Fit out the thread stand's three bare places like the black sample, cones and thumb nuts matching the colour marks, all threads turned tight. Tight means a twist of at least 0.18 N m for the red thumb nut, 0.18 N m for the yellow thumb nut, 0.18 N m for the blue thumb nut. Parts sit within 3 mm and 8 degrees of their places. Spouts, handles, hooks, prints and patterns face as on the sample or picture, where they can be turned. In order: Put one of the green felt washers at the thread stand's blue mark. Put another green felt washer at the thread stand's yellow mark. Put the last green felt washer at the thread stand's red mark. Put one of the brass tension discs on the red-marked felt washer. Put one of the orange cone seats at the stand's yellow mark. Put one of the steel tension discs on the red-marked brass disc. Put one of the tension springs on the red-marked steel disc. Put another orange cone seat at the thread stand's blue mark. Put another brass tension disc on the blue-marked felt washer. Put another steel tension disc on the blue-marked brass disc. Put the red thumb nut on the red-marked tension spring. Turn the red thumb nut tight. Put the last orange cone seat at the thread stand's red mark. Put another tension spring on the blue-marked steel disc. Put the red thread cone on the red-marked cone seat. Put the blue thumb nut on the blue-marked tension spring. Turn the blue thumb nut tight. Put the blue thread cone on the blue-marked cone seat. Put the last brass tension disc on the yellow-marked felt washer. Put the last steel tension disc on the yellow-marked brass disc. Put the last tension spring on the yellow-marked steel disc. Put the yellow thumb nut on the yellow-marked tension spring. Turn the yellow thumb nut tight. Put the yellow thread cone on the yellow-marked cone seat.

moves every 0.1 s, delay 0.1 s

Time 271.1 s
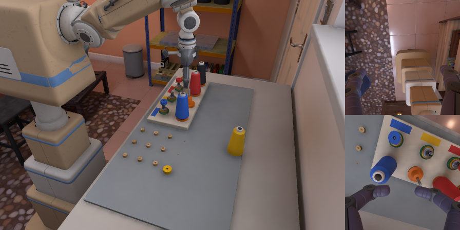C537 R516617449500600500502500600037t500473630i500527630e502523404 L383607567500600500594500465126t500575646i500426647e336524540

R514507448499495499500
R509509447499495499500
R504511446500495499500
R498513447500495500500
R492514448499495500500
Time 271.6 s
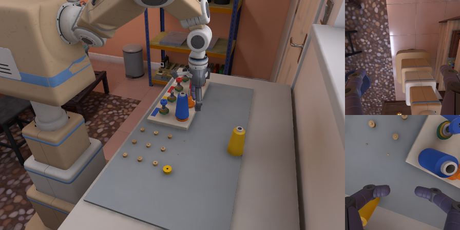C537 R522622421500600501493499600037t500473630i500527630e491520389 L383607567500600500594500465126t500575646i500426647e336524540

R486515450499495499500
R481516453499495499500
R477518454499496500500
R474519456500496500500
R471520458500496500500
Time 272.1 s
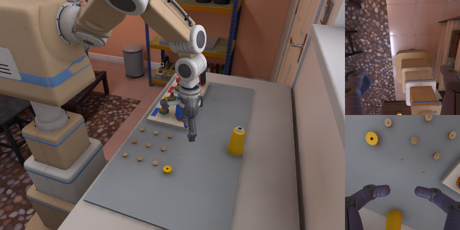C537 R513632395500600500484500599037t500473630i500527630e480520379 L383607567500600500594500465126t500575646i500426647e336524540

R469521461499496500500e491503492
R472521468499497500500e501500500
R475522474499498500500e507503502
R482519483500498500500e510506502
R490513490
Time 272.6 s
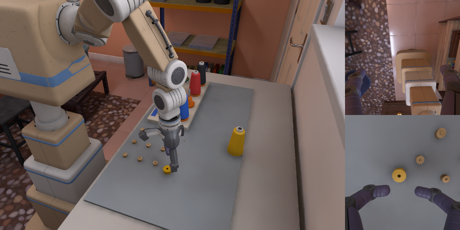C537 R498646377500600500477500597037t500473630i500527630e477523375 L383607567500600500594500465126t500575646i500426647e337524540

R495506495
hold
hold
hold
R499507501
R500514502
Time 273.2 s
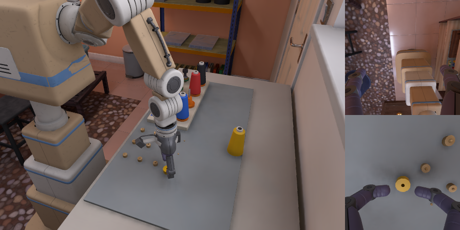C537 R497648375500600500477500597037t500473630i500527630e478526374 L383607567500600500594500465126t500575646i500426647e337524540

R500514501
R499510500
R498505500
hold
hold
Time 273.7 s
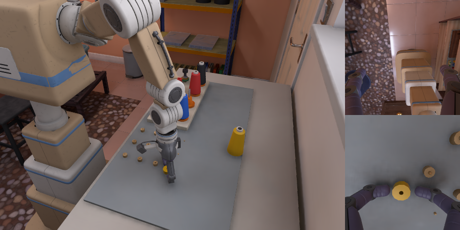C537 R497654376500600500477500597037t500473630i500527630e480530373 L383607567500600500594500465126t500575646i500426647e337524540

hold
Rt500505500i500495500
hold
hold
Rt500502500i500495500
Rt500502500i500495500
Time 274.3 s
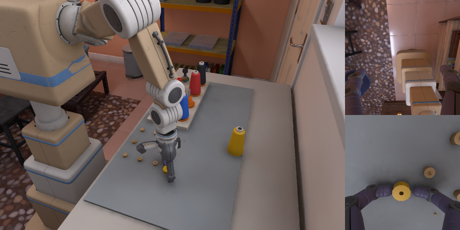C537 R497654376500600500477500597029t500477630i500523630e480530373 L383607567500600500594500465126t500575646i500426647e337524540

Ri500495500
Rt500503500i500495500
Rt500499500i500499500
Rt500501499i500496498
R499499499t500504498i500493496
